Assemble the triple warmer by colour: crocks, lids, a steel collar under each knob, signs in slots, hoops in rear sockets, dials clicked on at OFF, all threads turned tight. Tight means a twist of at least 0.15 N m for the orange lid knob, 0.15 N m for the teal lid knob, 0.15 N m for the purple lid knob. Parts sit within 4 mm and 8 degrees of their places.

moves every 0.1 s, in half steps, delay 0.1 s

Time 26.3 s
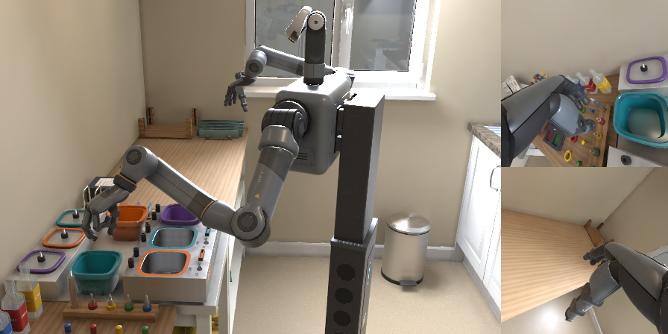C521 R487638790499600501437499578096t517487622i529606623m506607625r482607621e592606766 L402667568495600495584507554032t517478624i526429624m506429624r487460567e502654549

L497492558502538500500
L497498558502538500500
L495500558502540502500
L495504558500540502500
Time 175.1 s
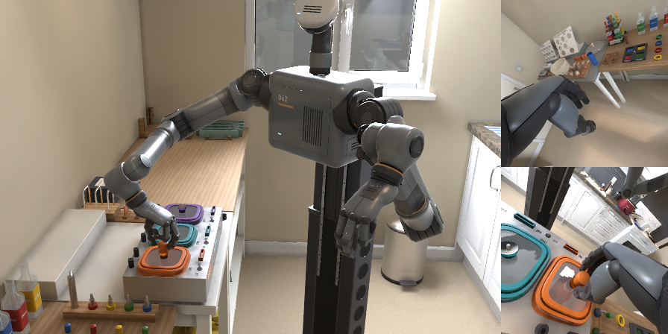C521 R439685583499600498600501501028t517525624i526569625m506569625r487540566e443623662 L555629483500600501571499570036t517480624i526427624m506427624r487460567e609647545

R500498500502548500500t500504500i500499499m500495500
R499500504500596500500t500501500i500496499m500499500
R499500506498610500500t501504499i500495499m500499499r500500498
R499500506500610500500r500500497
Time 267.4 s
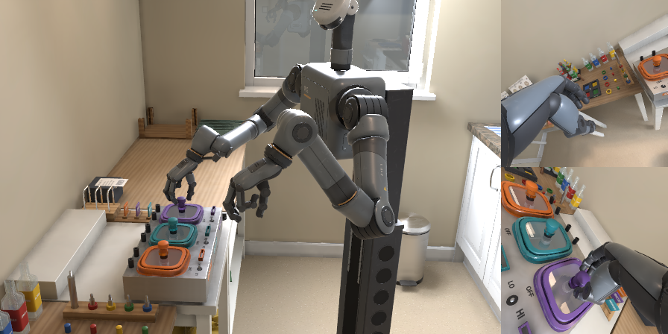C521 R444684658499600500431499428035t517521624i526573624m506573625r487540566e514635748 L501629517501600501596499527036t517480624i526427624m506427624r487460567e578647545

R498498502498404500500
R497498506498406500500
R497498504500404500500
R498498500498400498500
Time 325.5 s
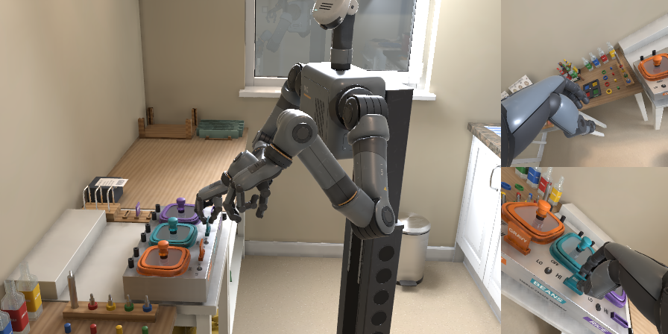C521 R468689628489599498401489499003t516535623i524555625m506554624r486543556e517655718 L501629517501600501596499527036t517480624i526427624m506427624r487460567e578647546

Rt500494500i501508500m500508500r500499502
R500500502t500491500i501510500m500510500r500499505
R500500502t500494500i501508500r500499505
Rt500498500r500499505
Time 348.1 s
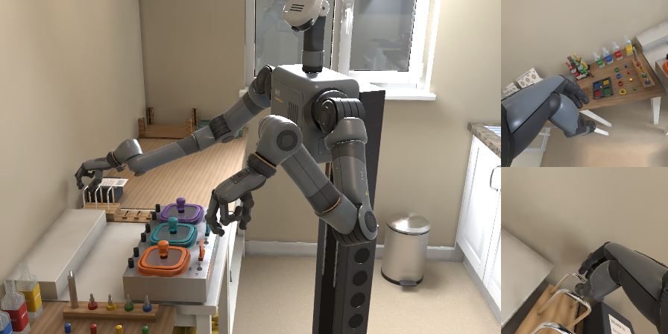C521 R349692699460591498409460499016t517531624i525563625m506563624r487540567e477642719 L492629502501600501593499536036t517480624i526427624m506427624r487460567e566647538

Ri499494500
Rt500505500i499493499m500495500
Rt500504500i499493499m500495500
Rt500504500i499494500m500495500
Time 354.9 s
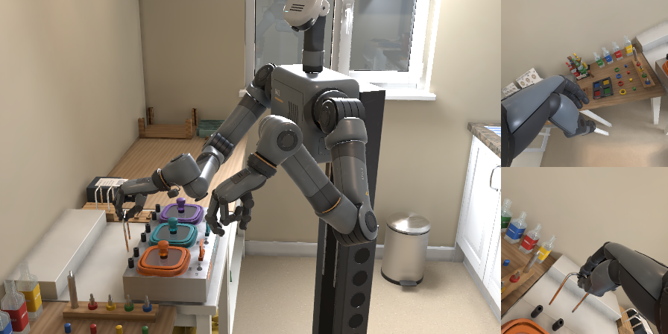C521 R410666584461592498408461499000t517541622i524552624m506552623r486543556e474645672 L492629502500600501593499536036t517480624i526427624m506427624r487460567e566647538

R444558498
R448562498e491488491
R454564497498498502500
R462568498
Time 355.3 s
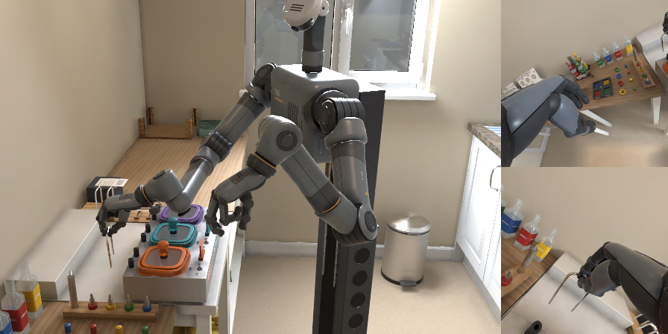C521 R398679583461592498408461498000t517541622i524552624m506552623r486543556e473643670 L492629502501600501593499536036t517480624i526427624m506427624r487460567e566647538

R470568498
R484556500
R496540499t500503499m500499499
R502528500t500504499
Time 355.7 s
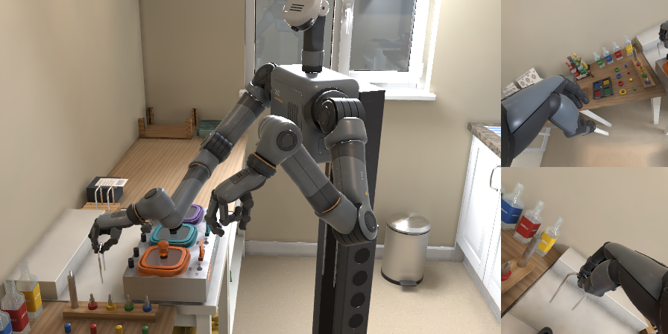C521 R394692582461592497408460498000t517541622i524552624m506552623r486543556e474643666 L492629502501600501593499536036t517480624i526427624m506427624r487460567e566647538

R502522500
R500518500
R500516500t501502499i500500499m500501500r500499502
Rt500499500i500501500m500501501r500499503
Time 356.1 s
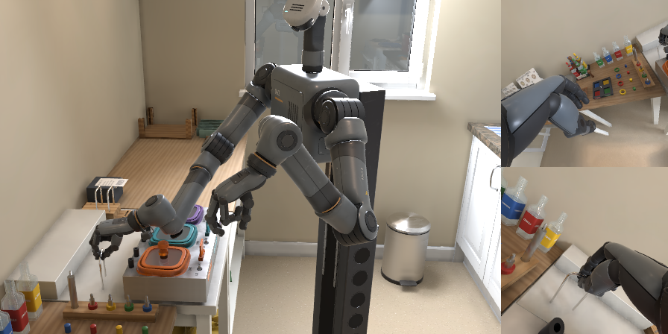C521 R394696582461592497408461498000t517541622i524553624m506552623r487542557e475643664 L492629502501600501593499536036t517480624i526427624m506427624r487460567e566647538

Rt500495500i500505500m500505501r500498506
Rt500488501i501510500m500511501r500498506
R500500502t500490501m500510501r500499506
Ri501507501m500507501r500500504
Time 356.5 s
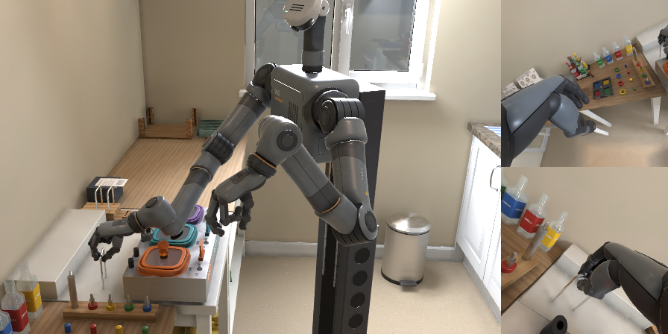C521 R394696582461592497408460498012t517532623i525561624m506561624r487540564e475643664 L492629502501600501593499536036t517480624i526427624m506427624r487460567e566647538

Rm500503501r500500503
Rt500499500
hold
hold
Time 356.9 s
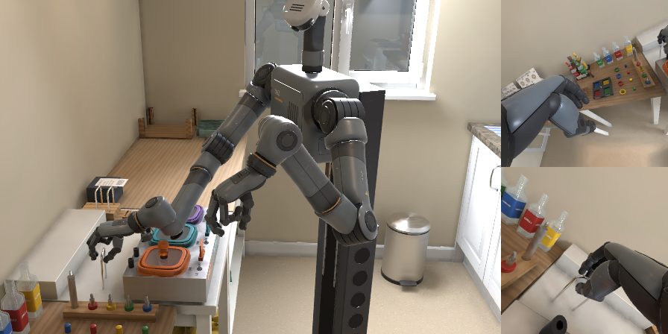C521 R394696582461592497408461498017t517530623i525564625m506564625r487540566e475643664 L492629502501600501593499536036t517480624i526427624m506427624r487460567e566647538

hold
hold
hold
R500498502500498500500
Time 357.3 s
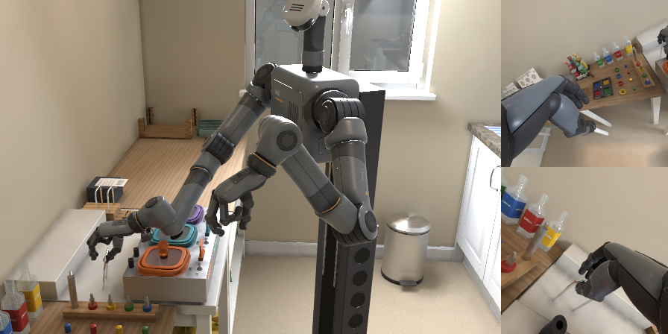C521 R394696583461592497408461498017t517530623i525564625m506564625r487540567e475643664 L492629502501600501593499536036t517480624i526427624m506427624r487460567e566647538

R500496502500496500500
R501496504500494500500
R501496504500494500500
R501496504500494500500
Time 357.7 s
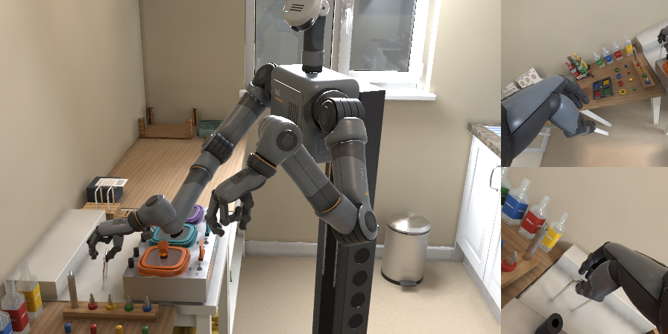C521 R394695583461592496408460495017t517530623i525564625m506564625r487540567e475644667 L492629502501600501593499536036t517480624i526427624m506427624r487460567e566647538

R501496504500494500500
R501496504500494500500
R499496504500494500500
R499498504500494500500
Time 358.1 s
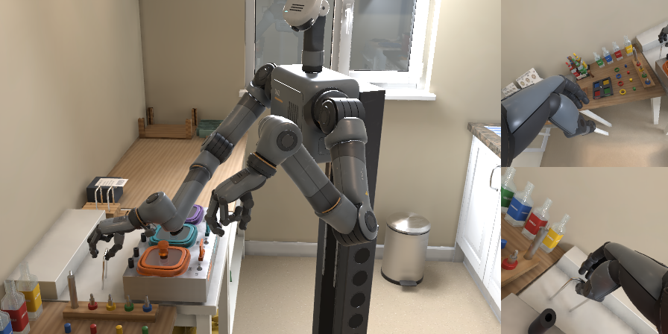C521 R394694584461592494409460490017t517530623i525564625m506564625r487540567e474644670 L492629502501600501593499536036t517480624i526427624m506427624r487460567e566647538

R501498504500494500500
R501496504500494500500
R501496504500494500500
R501496504500494500500
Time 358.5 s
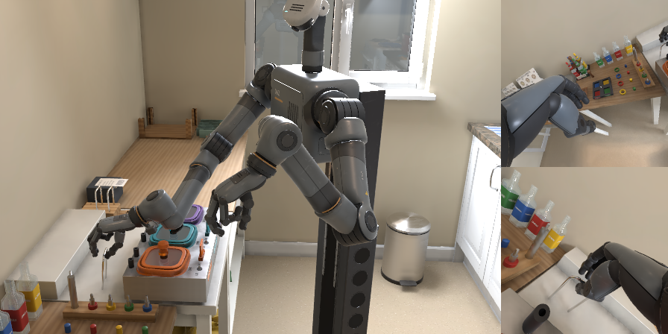C521 R395694585461592492409460486017t517530623i525564625m506564625r487540567e473645673 L492629502501600501593499536036t517480624i526427624m506427624r487460567e566647538

R499496504500496500500
R499496504500496500500e492496513
R501496504500494500500
R501496504500494500500
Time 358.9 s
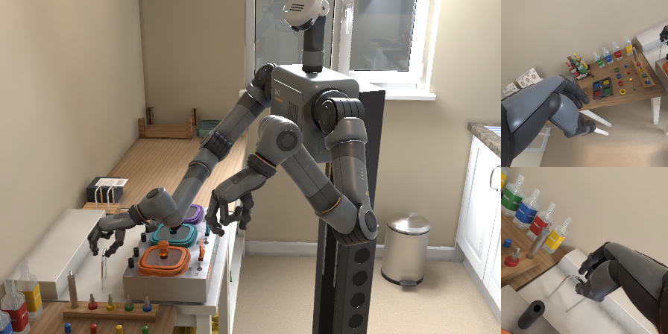C521 R395693586461592491410460482017t517530623i525564625m506564625r487540567e472644676 L492629502501600501593499536036t517480624i526427624m506427624r487460567e566647538

R501498504500494500500
hold
hold
hold
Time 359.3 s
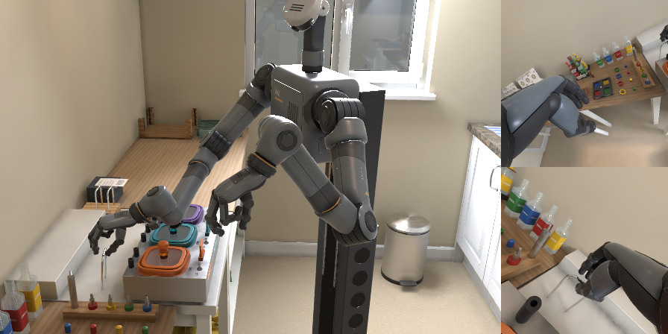C521 R395693586461592490411460480017t517530623i525564625m506564625r487540567e472645678 L492629502501600501593499536036t517480624i526427624m506427624r487460567e566647538

Rt500504500i499494500m500495500
hold
Ri499493500m500494500
R500498500t500504500i499493499m500494499
Ri499493499m500495499
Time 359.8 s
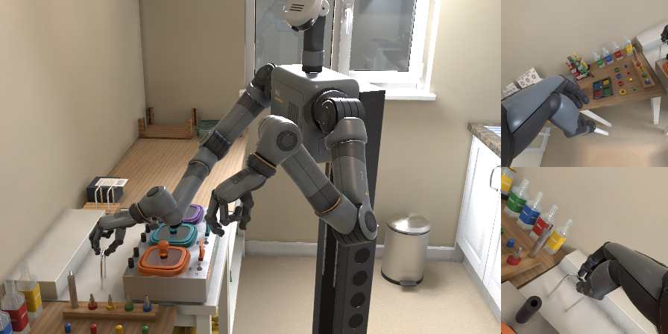C521 R395693586461592490410460480008t517534623i524558625m506558625r487540567e472645678 L492629502501600501593499536036t517480624i526427624m506427624r487460567e566647538

Rt500504500m500495500
Rt501500500i500499500m500501500
Rt501505498i500499499m500499499r500500499
Rt501509497i500497498m500498498r500500497
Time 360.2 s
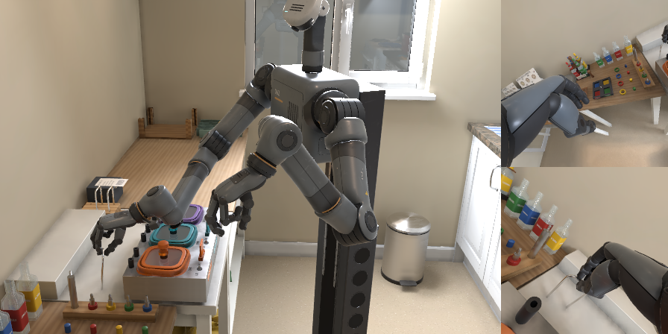C521 R395692586461592490410460480004t517534624i524554625m506555624r487540566e472645678 L492629502501600501593499536036t517480624i526427624m506427624r487460567e566647538

hold
Rt501507498i500496499m500497499r500500497
Rr500500497
Ri500495499r500500497
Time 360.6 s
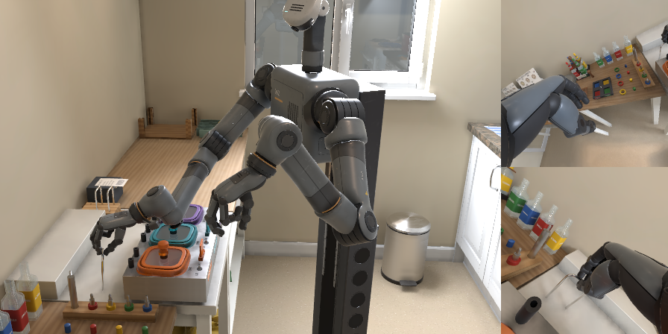C521 R395693586461592490410460480002t517536623i524555625m506555624r487540563e472645678 L492629502501600501593499536036t517480624i526427624m506427624r487460567e566647538

Rr500500497
hold
R500496502r500501497
R500490502
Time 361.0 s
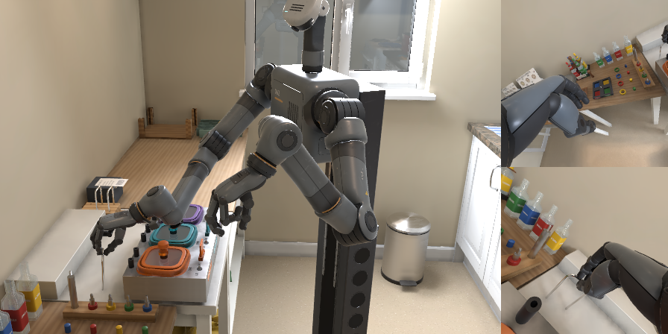C521 R395692586461592490410460480002t517536623i524554625m506555624r487540560e472645678 L492629502501600501593499536036t517480624i526427624m506427624r487460567e566647538

R500482500
R500472500r500501498
R504460499500502500500
R510446500
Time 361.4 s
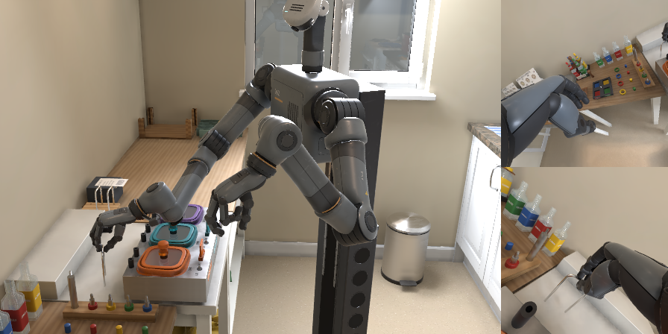C521 R395688586461592490410460480002t517536623i524554625m506555624r487542557e471644679 L492629502501600501593499536036t517480624i526427624m506427624r487460567e566647538

R521436497500504500500
R531430497500508500500e495496503
R543428494500512500500e497496495
R555428494502514500500
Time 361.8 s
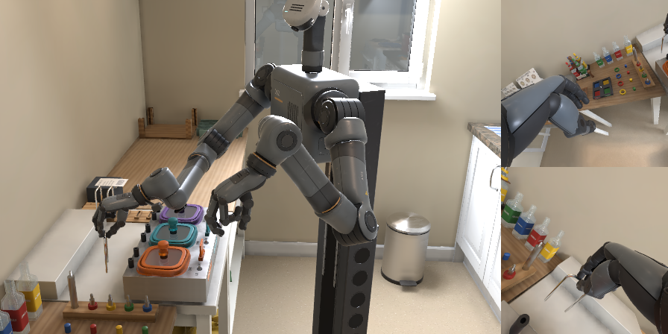C521 R400674586461592491410460485002t517536623i524554625m506555624r487542556e470643680 L492629502501600501593499536036t517480624i526427624m506427624r487460567e566647538

R562436493502514500500
R560450493502514498500
R554468492500514498500
R543484494500512500500
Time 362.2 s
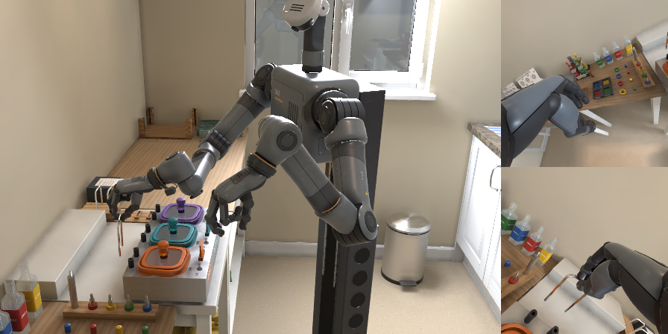C521 R413661585461592496408461494002t517536623i524554625m506555624r487542556e473645675 L492629502501600501593499536036t517480624i526427624m506427624r487460567e566647538

R529500496502508500500
R516508498
R508512499500502500500
R502510500
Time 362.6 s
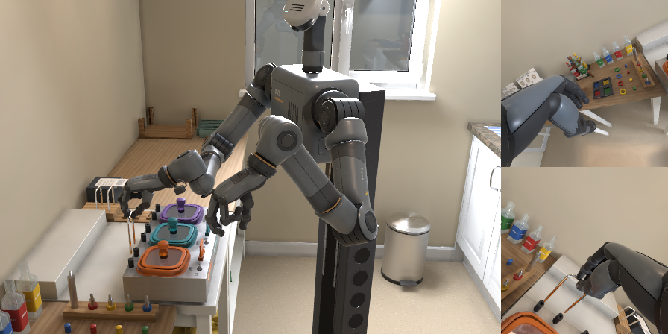C521 R418662584461592498408461498002t517536623i524554625m506555624r487542556e475646673 L492629502501600501593499536036t517480624i526427624m506427624r487460567e566647538

R500506500
hold
hold
hold
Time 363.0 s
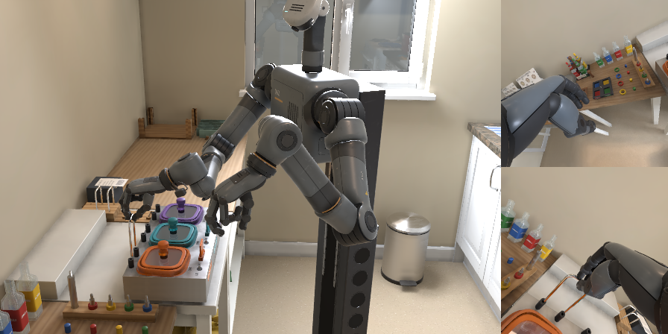C521 R419663584461592498408461499002t517536623i524554625m506555624r487542556e475646673 L492629502501600501593499536036t517480624i526427624m506427624r487460567e566647538

hold
hold
hold
hold
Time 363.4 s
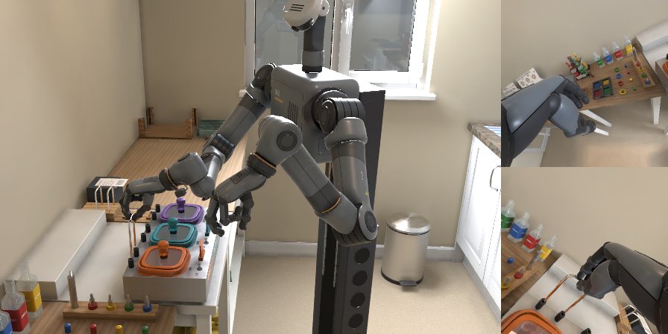C521 R419663584461592498408461499002t517536623i524554625m506555624r487542556e475646673 L492629502501600501593499536036t517480624i526427624m506427624r487460567e566647538

hold
hold
R500504498500506500500
R500508498500512500500
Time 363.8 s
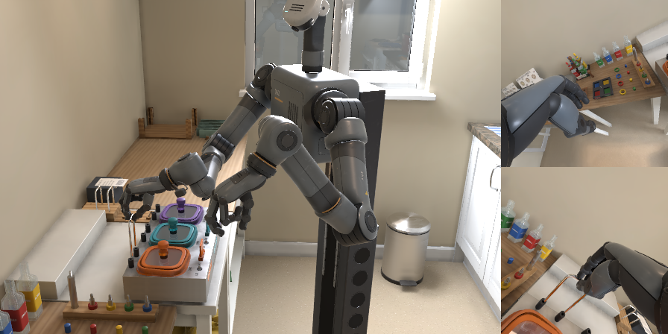C521 R418663584461592499408461499002t517536623i524554625m506555624r487542556e475646673 L492629502501600501593499536036t517480624i526427624m506427624r487460567e566647538

R500506498500510500500t500506499r500501500
R500504500
R502506500
R502508502
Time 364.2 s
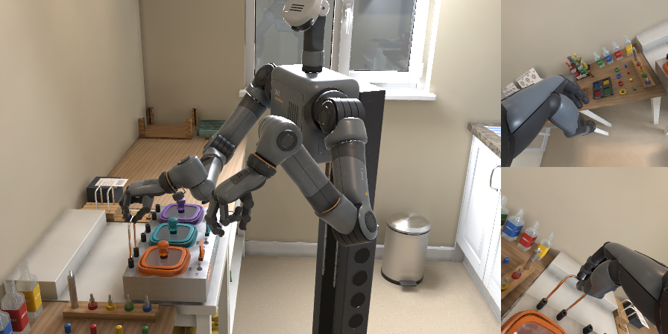C521 R419665583461592501408461504002t516536624i524554625m506555624r486543556e476646671 L492629502501600501593499536036t517480624i526427624m506427624r487460567e566647538

R500508502
R498510502
R498512500
hold
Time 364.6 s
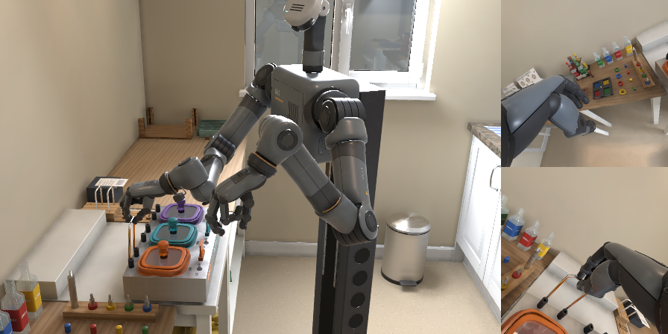C521 R419665584460592500408461504002t516536624i524554625m506555624r486543556e476646671 L493629502500600501593499536036t517480624i526427624m506427624r487460567e566647538

Rt501508498i500494498m500496499
hold
Rm500497499
Rm500497499
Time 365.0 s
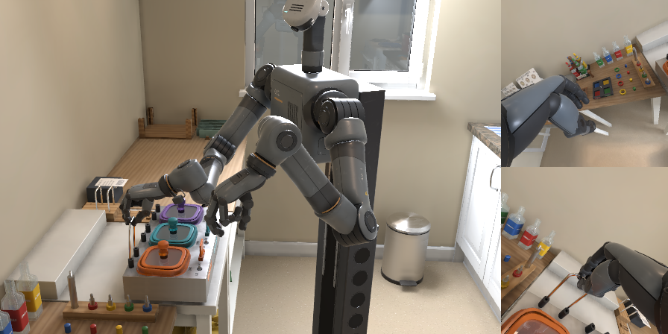C521 R418667584461592501408461504000t516538623i524552624m506553624r486543556e476647671 L492629502501600501593499536036t517480624i526427624m506427624r487460567e566647538

hold
R500496500
R500494500i500496499
R500492500
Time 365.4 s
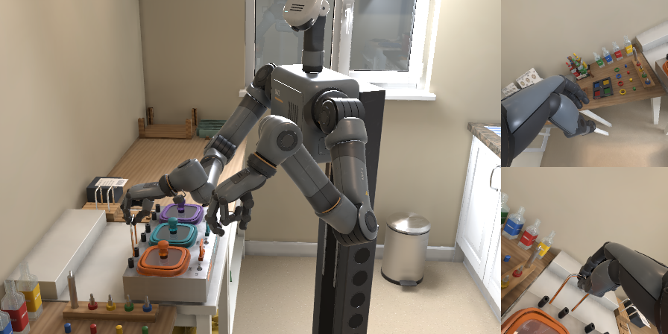C521 R418666584461592501408461504000t516539623i524551624m506551623r486543556e476647671 L492629502501600501593499536036t517480624i526427624m506427624r487460567e566647538

R502490500
R502490500e493494503
R500490500
hold
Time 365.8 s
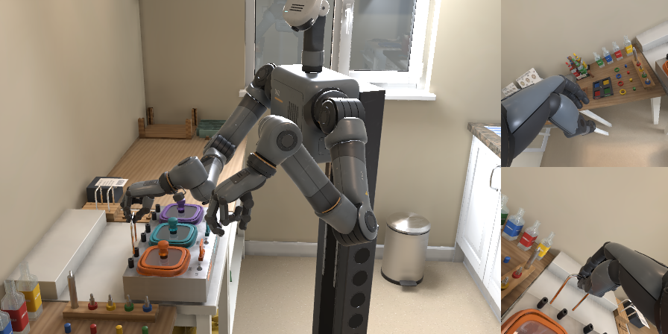C521 R419664584461592501408461504000t516539623i524551624m506551623r486543556e475646671 L492629502501600501593499536036t517480624i526427624m506427624r487460567e566647538

R500496500
hold
hold
hold
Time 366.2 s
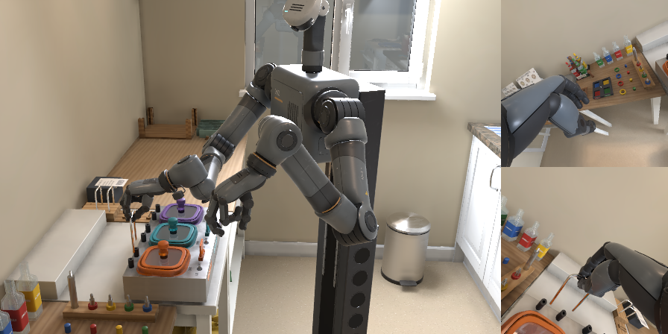C521 R418664584461592501408461504000t516539623i524551624m506551623r486543556e475645671 L492629502501600501593499536036t517480624i526427624m506427624r487460567e566647538

hold
hold
hold
hold
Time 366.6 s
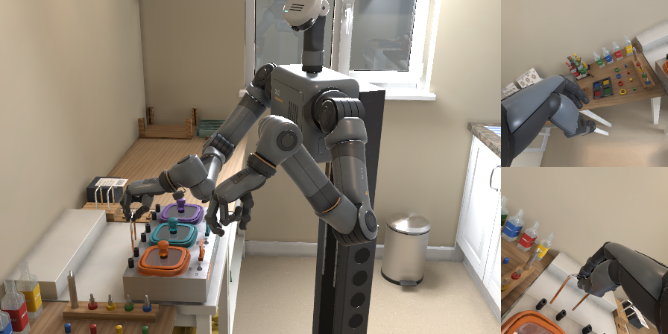C521 R419664584461592501408461504000t516539623i524551624m506551623r486543556e475645671 L492629502501600501593499536036t517480624i526427624m506427624r487460567e566647538

R490492500
R476486500498498500500t502506498
R456504499498496500500
R441530499500494502500
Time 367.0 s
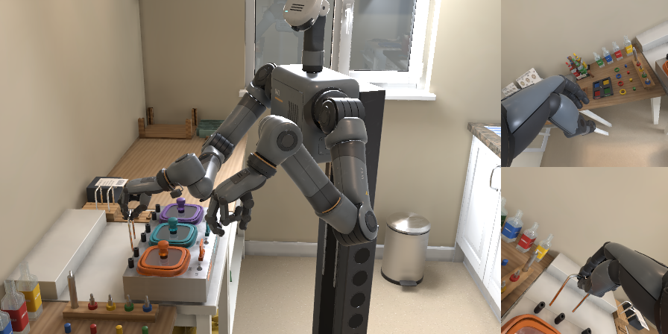C521 R415662583461592500408461504000t516539623i524551624m506551623r486543556e474644671 L492629502500600501593499536036t517480624i526427624m506427624r487460567e566647538

R438548499
R441556499498496500500
R448562498498494500500
R454566499
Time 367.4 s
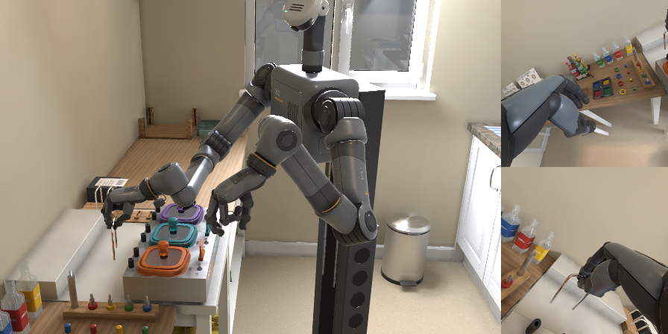C521 R402673583461592498408461501000t517540623i524551624m506551623r486543556e472643670 L492629502501600501593499536036t517480624i526427624m506427624r487460567e566647538

R464572499500496502500e498494488
R474572498e500494484
R486558500
R496542501
